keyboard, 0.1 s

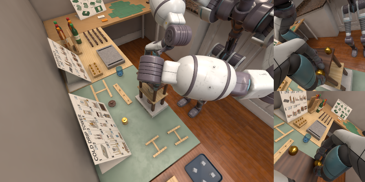R 70 530 571, 0 100 0, -60 0 80, 16, tips 21 40 153, 34 77 155, 8 75 154. L 80 533 410, -1 100 0, -24 0 -97, 16, tips 21 -40 152, 34 -75 154, 8 -77 154. Base. Camera 861, -3 82 58, 100 4 0

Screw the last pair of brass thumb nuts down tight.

R> r1 q9 thumb 0 -1 0 middle 0 1 0 L> q9
